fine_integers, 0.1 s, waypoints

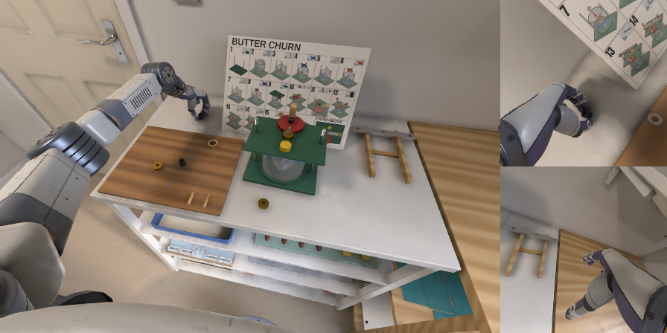R 530 -412 232, 0 0 -100, 89 -46 0, 96, tips 15 -13 123, 24 106 124, 6 106 125, -10 40 66, -21 39 60. L 744 338 18, 0 0 -100, -92 40 0, 22, tips 15 -29 125, 24 -67 125, 6 -65 125, -10 -40 66, -22 -39 60. Base. Head 12 51. Camera 125 16 532, 62 13 -77, 21 -98 0
52977,-41228,23179,26776,16366,22,9600,1532,-1281,12265,2389,10592,12413,623,10598,12523,-978,4008,6589,-2147,3914,5967,74433,33830,1823,-17170,26295,59,2175,1506,-2918,12466,2361,-6654,12511,628,-6532,12545,-983,-4030,6601,-2163,-3937,5950,0,0,0,2084,8824

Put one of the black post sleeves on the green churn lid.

53032,-41216,23189,26813,16373,89,9600,1535,-1185,12280,2382,10531,12440,617,10576,12496,-983,4022,6518,-2123,3910,5883,74431,33858,1862,-17169,26295,59,1397,1506,-3397,12466,2361,-6262,12511,628,-6043,12546,-999,-4033,6643,-2143,-3937,5990,2,-41,3,2053,8824
